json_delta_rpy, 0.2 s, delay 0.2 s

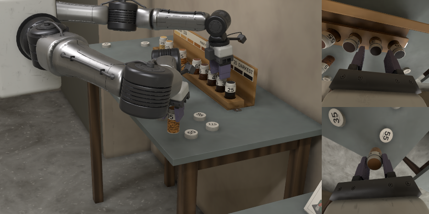R 353 -314 907, 21 15 -97, 57 -82 0, 34. L 653 -111 916, 11 -1 -99, -8 -100 0, 51. Base. Camera -304 -1460 1518, 43 80 -41, 88 -47 1

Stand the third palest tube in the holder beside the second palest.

{"right": {"position": {"x": 0.0, "y": -0.1, "z": 0.7}, "grip": 0.29}, "left": {"position": {"x": 0.0, "y": 0.0, "z": 0.9}}}
